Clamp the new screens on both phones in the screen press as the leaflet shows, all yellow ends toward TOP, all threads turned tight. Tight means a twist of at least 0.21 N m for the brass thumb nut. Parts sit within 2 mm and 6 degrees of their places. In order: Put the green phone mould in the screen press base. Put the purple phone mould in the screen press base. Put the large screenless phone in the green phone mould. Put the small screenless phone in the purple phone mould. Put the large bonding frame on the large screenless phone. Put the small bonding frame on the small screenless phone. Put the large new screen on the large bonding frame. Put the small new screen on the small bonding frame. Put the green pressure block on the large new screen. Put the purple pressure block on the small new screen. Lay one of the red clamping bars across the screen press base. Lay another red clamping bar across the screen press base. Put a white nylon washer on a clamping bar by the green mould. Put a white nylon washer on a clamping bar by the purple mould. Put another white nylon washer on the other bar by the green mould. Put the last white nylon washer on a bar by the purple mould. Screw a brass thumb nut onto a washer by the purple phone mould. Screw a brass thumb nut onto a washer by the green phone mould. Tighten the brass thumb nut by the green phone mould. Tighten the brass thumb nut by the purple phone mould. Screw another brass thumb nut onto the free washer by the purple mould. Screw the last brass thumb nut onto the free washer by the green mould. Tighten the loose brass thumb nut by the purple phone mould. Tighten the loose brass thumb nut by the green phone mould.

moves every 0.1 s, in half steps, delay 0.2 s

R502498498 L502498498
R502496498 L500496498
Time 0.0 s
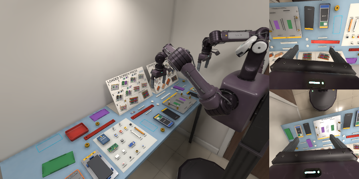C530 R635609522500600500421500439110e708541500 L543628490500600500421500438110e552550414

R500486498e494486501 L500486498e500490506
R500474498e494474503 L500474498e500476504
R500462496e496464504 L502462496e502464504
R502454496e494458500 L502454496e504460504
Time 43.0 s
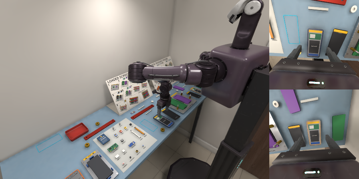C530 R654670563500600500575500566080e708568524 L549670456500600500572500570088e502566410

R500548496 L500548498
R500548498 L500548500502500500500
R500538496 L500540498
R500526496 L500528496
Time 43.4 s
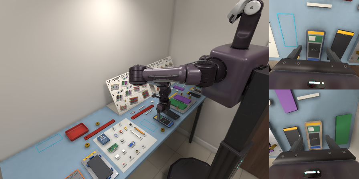C530 R654680563500600500575500566080e705572525 L549680456500600500572500570088e503572412

R500514498 L500516498
R500506498 L500508498
hold
hold
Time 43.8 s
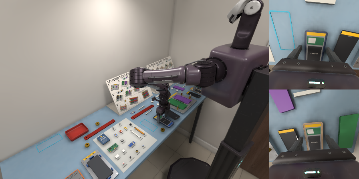C530 R654684563500600500575500566080e704573526 L549684456500600500572500570088e504574413

R500498498500500500475 L500498498500500500475
hold
hold
hold
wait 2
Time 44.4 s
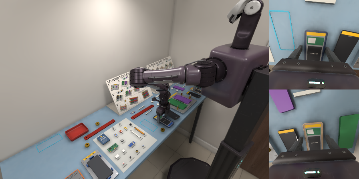C530 R654684563500600500575500566071e704573526 L549684456500600500572500570072e504574413

hold
hold
hold
R500498496
R498498496
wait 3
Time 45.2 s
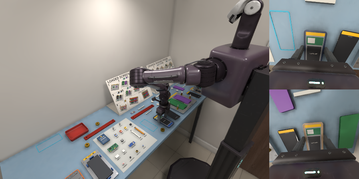C530 R654684563500600500575500566064e704573526 L549684456500600500572500570072e504574413

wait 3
R500488498 L500488498
R500476498 L500474498
R500462498e504482500 L502456500e496474500
R500450496e508478499 L506442504e498468504
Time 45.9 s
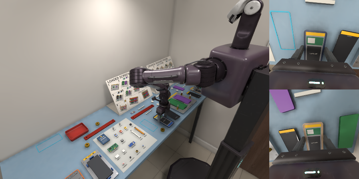C530 R654682563500600500575500566064e705573526 L549682456500600500572500570072e503573412

R500442496e510480497 L516440519e502476520
R500446498 L527448534e508478545
R502460498 L542468554
R500474498 L553484569
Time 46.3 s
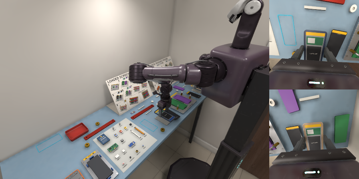C530 R654671563500600500575500566064e708568524 L553670460500600500572500570072e504567417

R500486500 L560494575
L560496579
L562496579502498500500
L562498577
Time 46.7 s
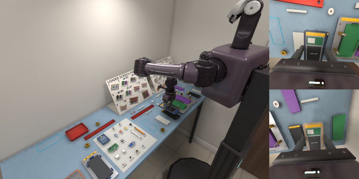C530 R654668563500600500575500566064e709567524 L565668478500600499572501570072e512568437

L562498577e564504576
L558498577
L554504573
L547514562
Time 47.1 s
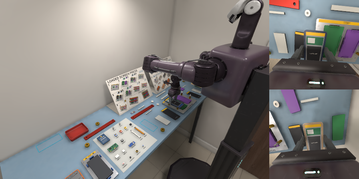C530 R654668563500600500575500566064e709567524 L579668496500600500571500571072e526570453

L534526545
R498496496 L522536526
L509538511
L502534502
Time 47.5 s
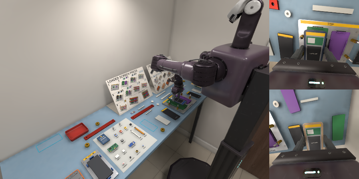C530 R654668563500600500575500566064e709567524 L587674507500600500571501571072e538574461

L498524498
L498512498
hold
L500500496
